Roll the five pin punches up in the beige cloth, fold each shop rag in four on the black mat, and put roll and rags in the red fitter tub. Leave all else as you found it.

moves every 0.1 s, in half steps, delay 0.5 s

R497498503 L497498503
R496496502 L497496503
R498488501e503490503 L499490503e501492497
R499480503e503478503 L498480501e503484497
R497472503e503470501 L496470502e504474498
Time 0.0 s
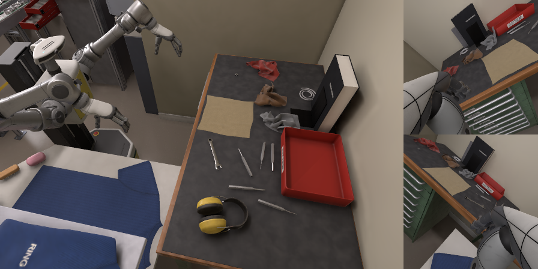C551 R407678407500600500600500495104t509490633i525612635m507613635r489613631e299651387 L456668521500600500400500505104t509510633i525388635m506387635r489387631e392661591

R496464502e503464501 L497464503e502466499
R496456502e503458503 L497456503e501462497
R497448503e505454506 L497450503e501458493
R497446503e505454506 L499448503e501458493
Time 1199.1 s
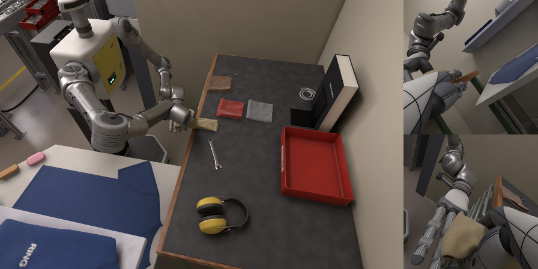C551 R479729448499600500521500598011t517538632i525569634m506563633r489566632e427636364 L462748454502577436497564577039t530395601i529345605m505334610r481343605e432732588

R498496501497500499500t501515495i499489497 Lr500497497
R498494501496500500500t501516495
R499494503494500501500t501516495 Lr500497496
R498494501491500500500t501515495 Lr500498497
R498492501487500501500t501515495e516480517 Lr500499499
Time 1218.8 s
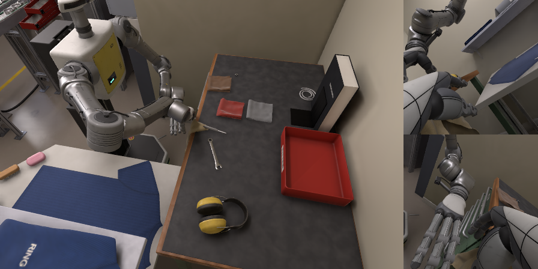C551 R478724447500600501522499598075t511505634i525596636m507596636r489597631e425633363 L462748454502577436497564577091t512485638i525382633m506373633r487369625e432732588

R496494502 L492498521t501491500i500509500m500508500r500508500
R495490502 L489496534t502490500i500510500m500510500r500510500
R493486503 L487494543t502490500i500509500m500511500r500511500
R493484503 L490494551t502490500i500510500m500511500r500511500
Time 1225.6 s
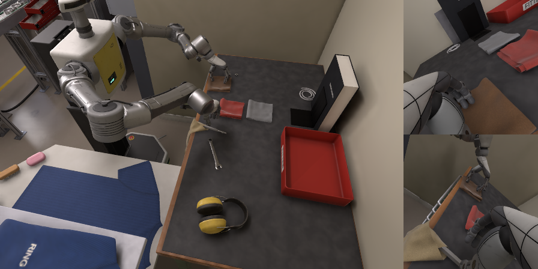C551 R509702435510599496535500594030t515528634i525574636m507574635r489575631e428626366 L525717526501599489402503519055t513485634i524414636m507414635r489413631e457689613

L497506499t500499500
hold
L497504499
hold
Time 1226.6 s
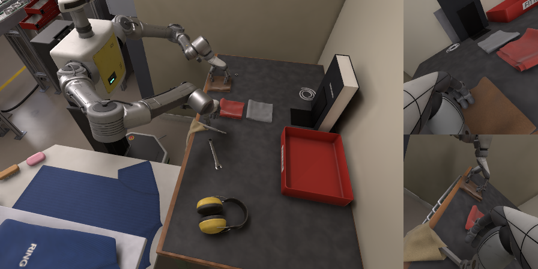C551 R509702435510599496535500594030t515528634i525574636m507574635r489575631e428626366 L525718526501599489402503519055t513485634i524414636m507414635r489413631e457690613

L501504530
L502504532t500501500
L501504530502498499500
L501504530t500502500m499501499
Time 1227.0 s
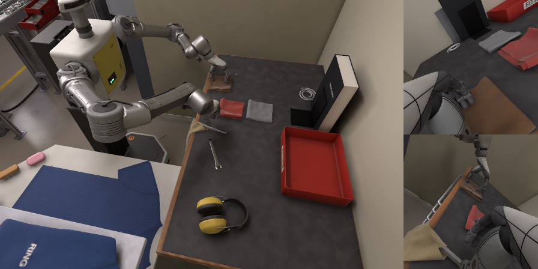C551 R509702435510599496535500594030t515528634i525574635m507574635r489575631e428626366 L526718529501599489402503519053t513483634i524414636m507413636r489413631e456689615

L502504532
L502504532
L502504532t500502500
L501502530
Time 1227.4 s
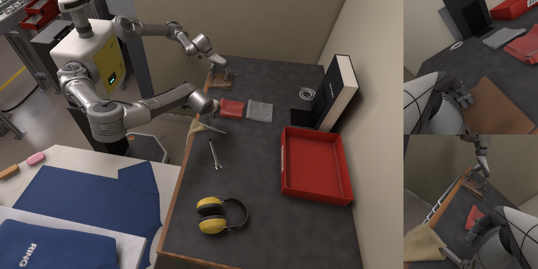C551 R509702435510599496535500594030t515528634i525574635m507574635r489575631e428626366 L526718535501599489402503519053t513483634i524414636m507413636r489413631e453688619

L503502530m501500501
L502502528
L499502522t500501501
L499504518
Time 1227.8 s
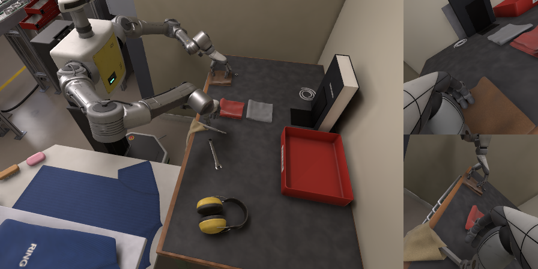C551 R509702435510599496535500594030t515528634i525574635m507574635r489575631e428626366 L527718541501599489402503519054t513484634i524414636m506414635r489413631e450686623

L500504513t500500501
L499504507m500499500
hold
hold
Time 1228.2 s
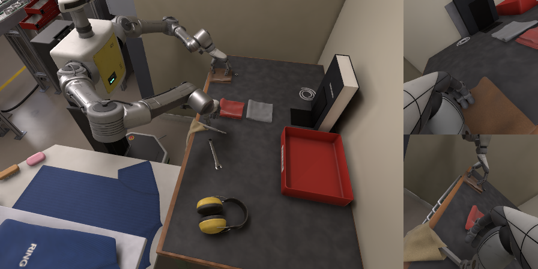C551 R509702435510599496535500594030t515528634i525574635m507574635r489575631e428626366 L528718547501599489402503519055t513485634i524414636m507414636r489413631e447684626

L498492501
L497480499t500500499m499500500
L498468495
L496460491
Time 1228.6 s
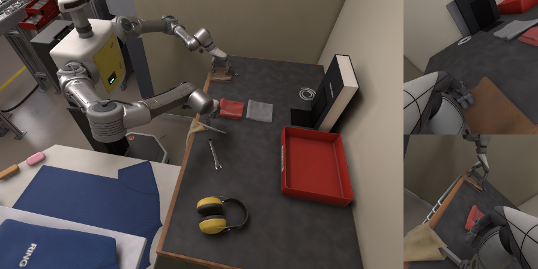C551 R509702435510599496535500594030t515528634i525574635m507574635r489575631e428626366 L528718548501599490402503519055t513485635i524414636m507414636r489413631e446683627

L495462480
L498468468t500499500m501500500
R497500499 L501474453
L504476441
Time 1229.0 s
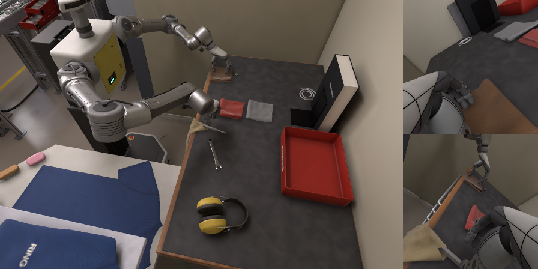C551 R510702435509599496535500594030t515528634i525574635m507574635r489575631e428626366 L528713548501599489402503518055t513485634i524414636m506414636r489413631e447681627

L507478429e551504448
L508480422
L507484420
L509488419
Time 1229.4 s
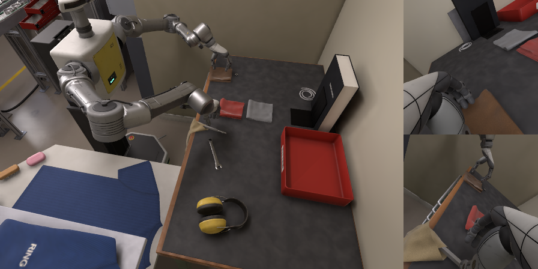C551 R509702435510599496535500594030t515528634i525574635m507574635r489575631e428626366 L528707541501599489402503518055t513485634i524414636m507414636r489413631e453680623

L509492423
L508496426
L508498426
L512500424
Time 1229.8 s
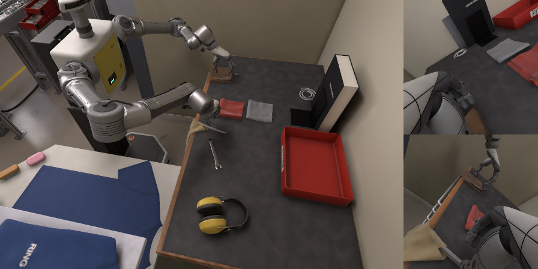C551 R509702435510599496535500594030t515528634i525574635m507574635r489575631e428626366 L530704525501599490402503518054t513484634i524414636m507414636r489413631e464681611

L513502424
L513502424499500498500
L512506424e524498432
L512508426
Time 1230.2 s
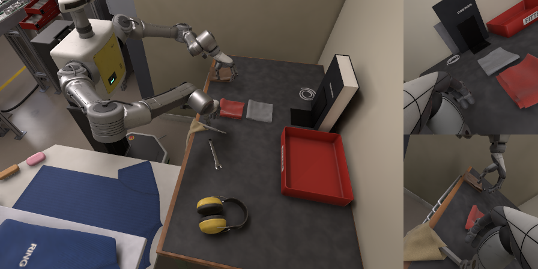C551 R509702435510599496535500594030t515528634i525574635m507574635r489575631e428626366 L533703506501599490402503519054t513484634i524414636m507414636r489413631e472683596

L512510435
L508512441
L505516454
L501520464
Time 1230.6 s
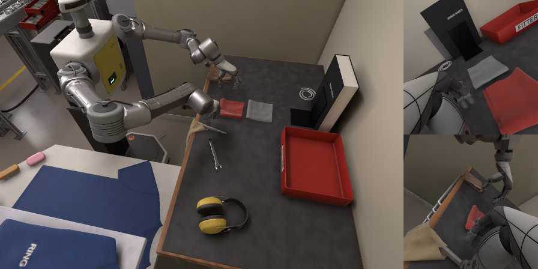C551 R509702435510599496535500594030t515528634i525574635m507574635r489575631e428626366 L536704491501599490402503519054t513484634i524414636m507414636r489413631e478683580

L498530477
L499538487
L499536494
L499528498
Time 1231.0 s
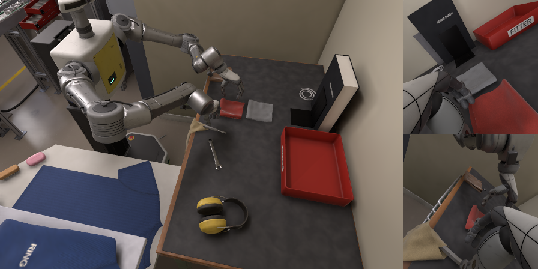C551 R509702435510599496535500594030t515528634i525574635m507574635r489575631e428626366 L539707478501599490402503519054t513484634i524414636m507414636r489413631e481684568

L498514501
hold
L496498502
hold
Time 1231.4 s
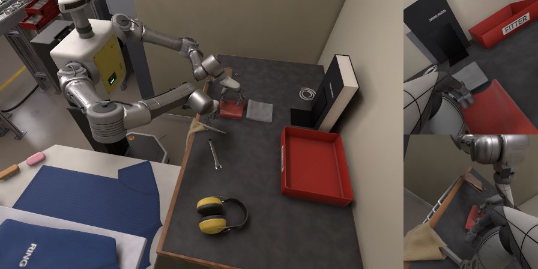C551 R509702435510599496535500594030t515528634i525574635m507574635r489575631e428626366 L539715474501599490402503519054t513484634i524414636m507414636r489413631e479688565

hold
hold
hold
L499496503
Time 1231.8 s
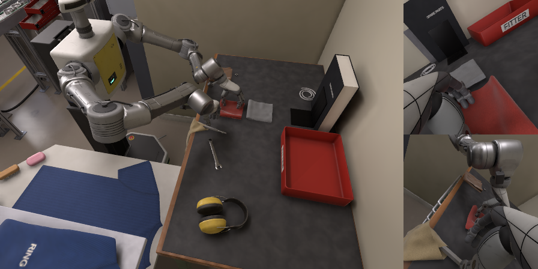C551 R509702435510599496535500594030t515528634i525574636m507574635r489575631e428626366 L539717474501599490402503519054t513484634i524414636m507414636r489413631e479689565

hold
L499498503
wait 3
L498502501
L498504501
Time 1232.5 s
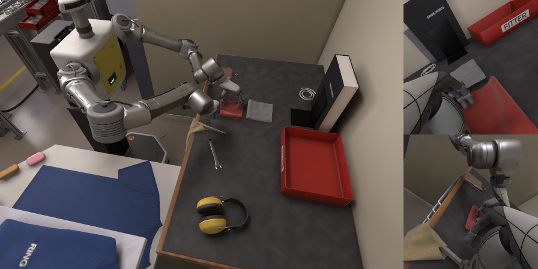C551 R509702435510599496535500594030t515528634i525574635m507574635r489575631e428626366 L539717474501599490402503519054t513484634i524414636m507414636r489413631e479689565

L498504501
L498504501
hold
L496504502
hold
Lm499500500
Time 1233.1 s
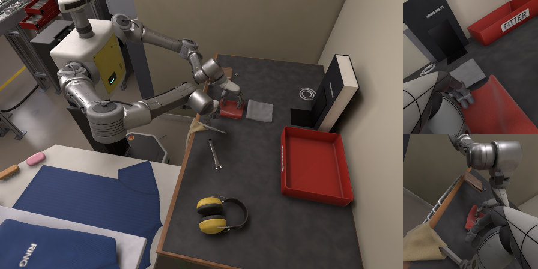C551 R509702435510599496535500594030t515528634i525574635m507574635r489575631e428626366 L539718474501599489402503519054t513484634i524414636m507414636r489413631e479689565

L499502503t500501501
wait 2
Lm500501499
Lt500501500
hold
Lm500500501
hold
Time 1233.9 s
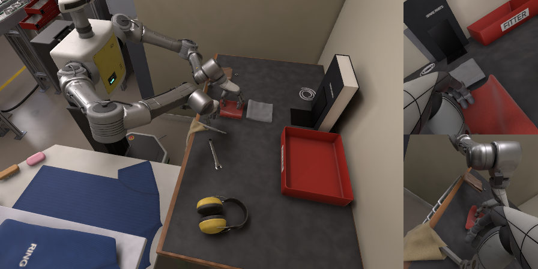C551 R509702435510599496535500594030t515528634i525574635m507574635r489575631e428626366 L539718474501599490402503519054t513484634i524414636m506414635r489413631e479689565

L497504503t500502500
L494504507
L492502512m501499500
L489502518
L486504522
L486504526
L485504529
L484504532t500502499m500500499
L485504531
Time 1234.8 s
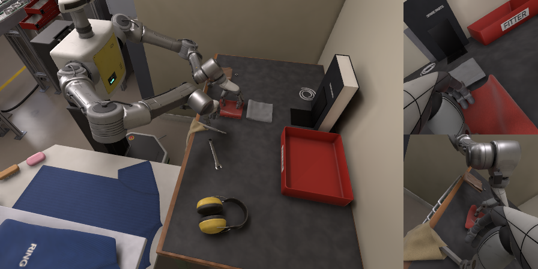C551 R509702435510599496535500594030t515528634i525574635m507574635r489575631e428626366 L538718475501599490402503519054t513484634i524414636m507414636r489413631e478690567

L485504531m499500500
L488502532t500502500
L488502532t500502501
L489502529
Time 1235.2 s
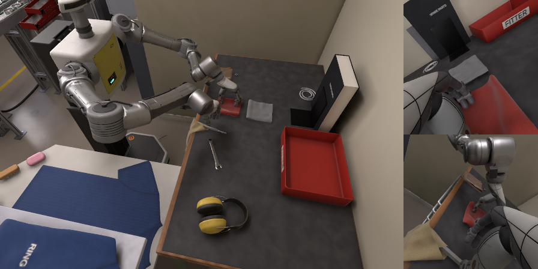C551 R509702435510599496535500594030t515528634i525574635m507574635r489575631e428626366 L535718480502599489402504519054t513484634i524414636m507414636r489413631e477691572

L490502531
L490504531
L493504532e492496530
L493504532500502500500t500501501
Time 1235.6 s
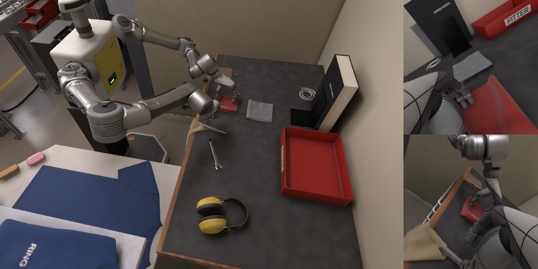C551 R509702435510599496535500594030t515528634i525574636m507574635r489575631e428626366 L533718486502599489402504519055t513485633i524414636m506414635r489413631e475692578

L493504532m501500500
L494504531
L495504533t500501500
L495504533
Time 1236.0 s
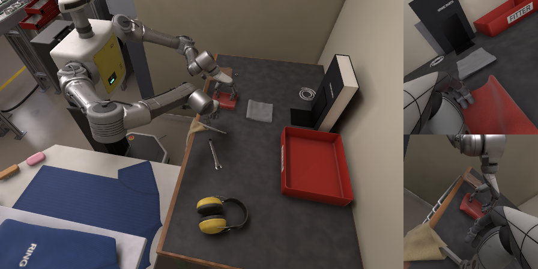C551 R509702435510599496535500594030t515528634i525574636m507574635r489575631e428626366 L531718492502599489402504518055t513485634i524414636m506414635r489413631e473692584

L495504533
L495504533m499500500
L496504535
L497504532
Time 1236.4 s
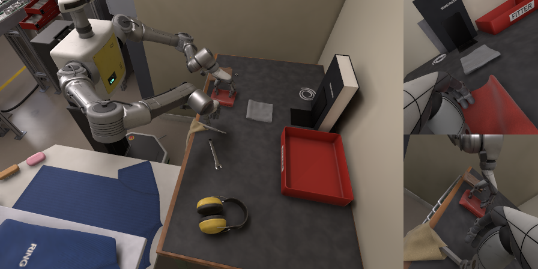C551 R509702435510599496535500594030t515528634i525574635m507574635r489575631e428626366 L530718499501599489402503519054t513485635i524414636m507414635r489413631e471692590

L499504527
L499504522
L499504516
L499504512
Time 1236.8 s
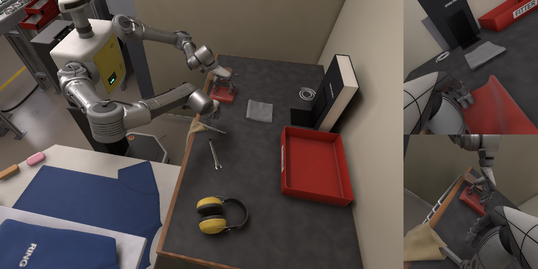C551 R509702435510599496535500594030t515528634i525574635m507574635r489575631e428626366 L530718505501599489402503519054t513484634i524414636m507414635r489413631e468691596

hold
Lt500501499
hold
hold
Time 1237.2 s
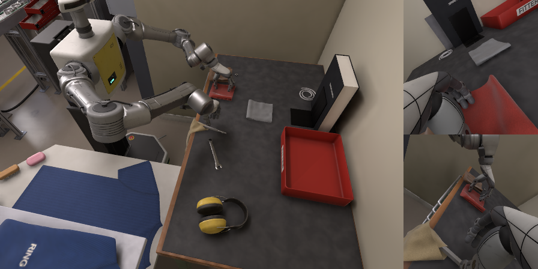C551 R509702435510599496535500594030t515528634i525574635m507574635r489575631e428626366 L530718510501599489402503519054t513485634i524414636m506414635r489413631e466691599

L496492502t500501500
R498498501 L496480502
L497468499t500500501
L497462497
L494464492499502498500
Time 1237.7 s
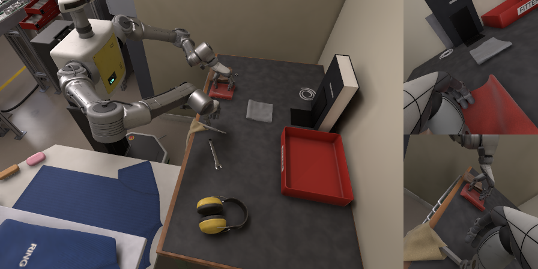C551 R509702435510599496535500594030t515528634i525574635m507574635r489575631e428626366 L530718511501599489402503519055t513485633i524414636m506414635r489413631e466691600

L491472489498506496500t500498500i500502500m500502500r500502500
L484476485497512493500t500498500i500501500m500501500
L476480482496516491500t500492499i500504499m500502499r500502500
L470482478495520489500t500499500i501500500m501500500
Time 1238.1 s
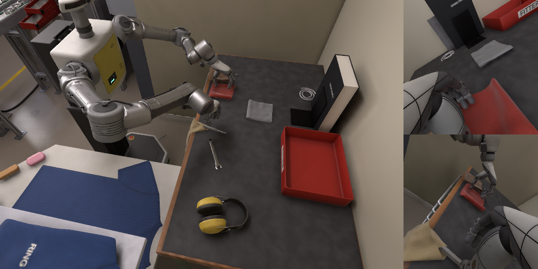C551 R509702435510599496535500594030t515528634i525574635m507574635r489575631e428626366 L530712511502599489402504519055t513485634i524414636m506414635r489413631e468688600

L466484474494524487500t500495500i500503500m500502500e491500515
L463486473492528486500t500502500i500500501m500500501e489504514
L463488471492530486500t500501500e484514514
L460492470491530484500i500499500e483516512
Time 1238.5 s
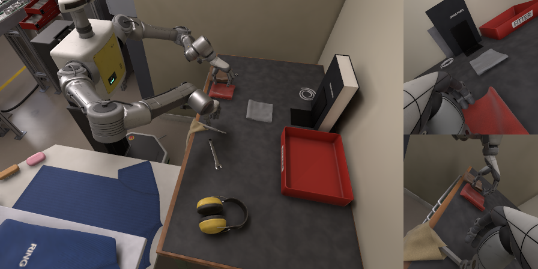C551 R509702435510599496535500594030t515528634i525574635m507574635r489575631e428626366 L527707507505599487404509527051t513483634i524416635m506415635r489415631e468687600

L459492468490530483500
L461496467488532483500
L463496466488532483500
L465500467487530486500
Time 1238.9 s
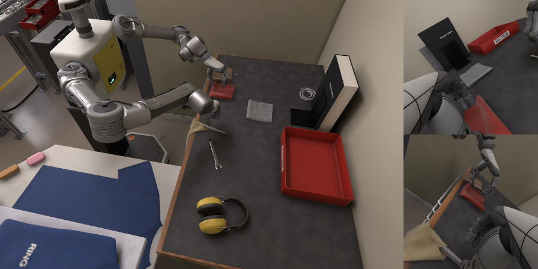C551 R509702435509599496535500594030t515528634i525574635m507574635r489575631e428626366 L520704501512597480413520545048t513481634i525417636m506416635r489415631e465688603

L467502467487528486500
L466504465487526486500
L466504460485526487500
L466506459486524489500
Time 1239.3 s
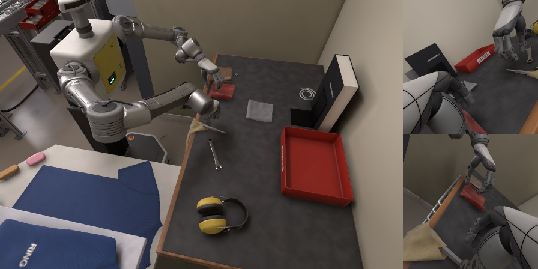C551 R509702435510599496535500594030t515528634i525574635m507574635r489575631e428626366 L512703493519593470429534562049t513482634i525416636m506416636r489415631e461692606

L467508458487524491500
L467510456485524491500
L467510456485522491500
L468510455486522493500
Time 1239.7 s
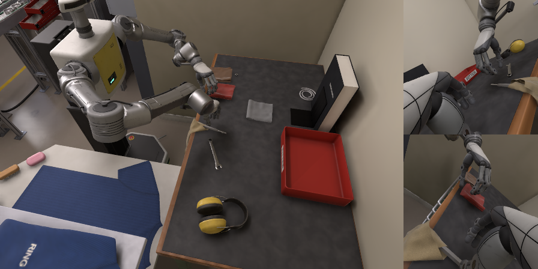C551 R509702435510599496535500594030t515528634i525574635m507574635r489575631e428626366 L505703485521588457447547570049t513482634i525416636m506416636r489415631e458697606

L471510456487522495500
L473512455485522496500
L476514458485524496500
L481516467488522497500
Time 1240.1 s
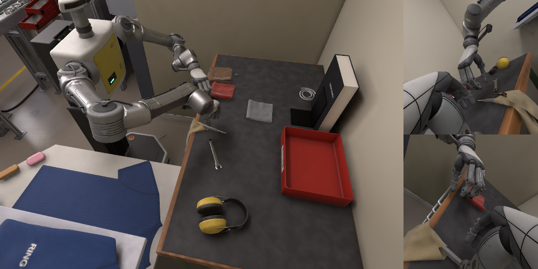C551 R509702435510599496535500594030t515528634i525574635m507574635r489575631e428626366 L498705474518581445463558573049t513482634i525416636m506416636r489415631e457703602

L486514474491518500500
L489512481494514501500
L492510488496510500500
L495504494
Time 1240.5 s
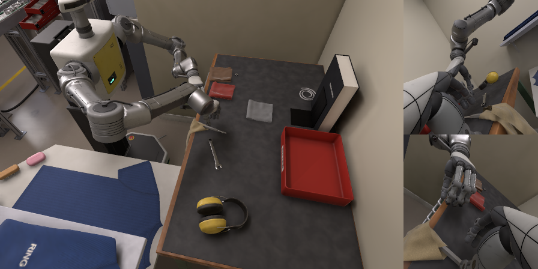C551 R509702435510599496535500594030t515528634i525574635m507574635r489575631e428626366 L492708464511575434478566572049t513482634i525416636m506416636r489415631e458704598

L497500499
hold
hold
L507502486
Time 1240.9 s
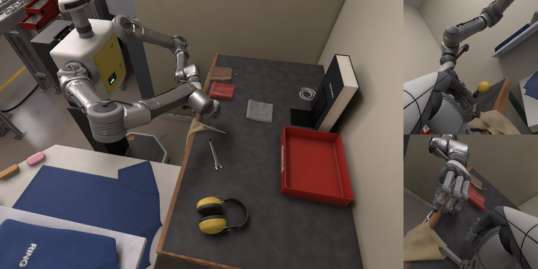C551 R509702435510599496535500594030t515528634i525574635m507574635r489575631e428626366 L490711459504571430486570570049t513482634i525416636m506416636r489415631e462700596

L515504469
L510502460
L505500463
L501498469
L495496476m500501500r500501500
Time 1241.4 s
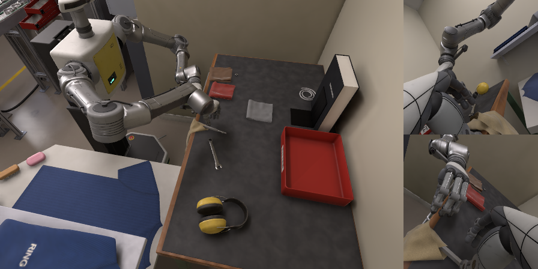C551 R509702435510599496535500594030t515528634i525574635m507574635r489575631e428626366 L490711459504571429487570570049t513482634i525416636m506416636r489415631e463700595

L494496478t500499500i500501500
L494496481t500498500i500502500m500502500r500502500
L493496484t500499500i500501500m500501500r500505500
L492494488t500493499i500504499m500502499r500506500
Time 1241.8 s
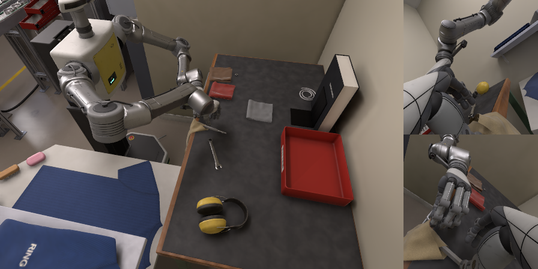C551 R510703435509599496535500594030t515528634i525574636m507574635r489575631e428626366 L492712450503571429487570570049t513482634i525416636m506416636r489415631e466702587

L492494493t500499500i500502500m500502500r500501500
L492494497t501497500i500505500m500505500r500502500
L494494501t500497500r500505500
L495496504t501495500i500506500m500506500r500507500
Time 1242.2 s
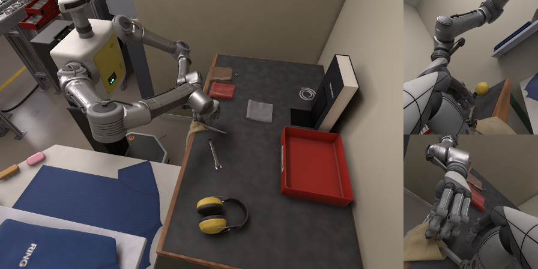C551 R509702435510599496535500594030t515528634i525574635m507574635r489575631e428626366 L491712445504571429487570570047t513481634i525417636m506417636r489417631e466704582

L494498507t501492500i500505500m500505500
L495500509t501491501i500506500m500506500r500505500
L497500508t501491501i500505500m500505500r500505500
L497502508t500497500i500505500m500505500r500505500
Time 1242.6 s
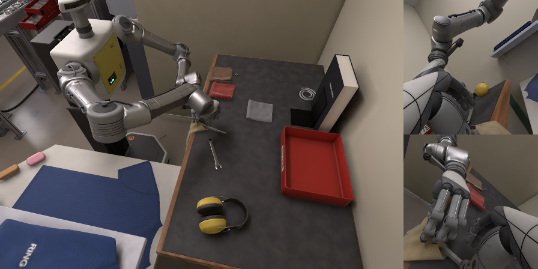C551 R509702435510599496535500594030t515528634i525574635m507574635r489575631e428626366 L490711444504571429487570570040t514478634i525421635m506421635r489421631e466705581

L497504508t501497500i500505500m500505500r500505500
L497504508t501495500i500505500m500505500r500505500
L496504506t501496500i500505500m500505500r500505500
L496502506t501495500i500505500m500505500r500505500
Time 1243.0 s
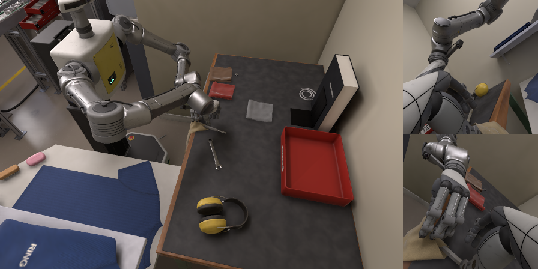C551 R509702435510599496535500594030t515528634i525574635m507574635r489575631e428626366 L490711445504571429487570570025t515469634i525428635m506427635r489428631e465706582

L497500503t501495500i500505500m500505500r500505500
Li500505500m500505500r500505500
Lt501495500i500505500m500505500r500506500
Lt501495500i500506500m500505500r500506500
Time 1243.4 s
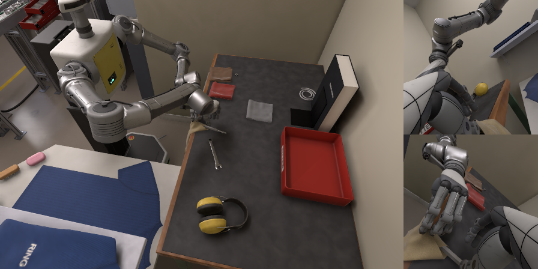C551 R509702435510599496535500594030t515528634i525574635m507574635r489575631e428626366 L489712446504571429487570570012t516463635i525435635m506434635r489435632e464706584

Lt501495500i500506500m500506500r500506500
Lt501495500i500506499m500506500r500505500
Lt501494499i500507498m500506499
Lt501488496i498509497m500503498
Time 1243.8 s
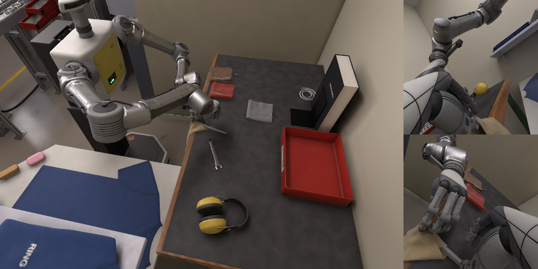C551 R509702435510599496535500594030t515528634i525574635m507574635r489575631e428626366 L489712447504571429487570570002t517458635i525440636m506440636r489441632e464706584

Lt503477492i496514495m500505497
Lt504470487i495518493m500506496
Lt504470487
Lt504470487
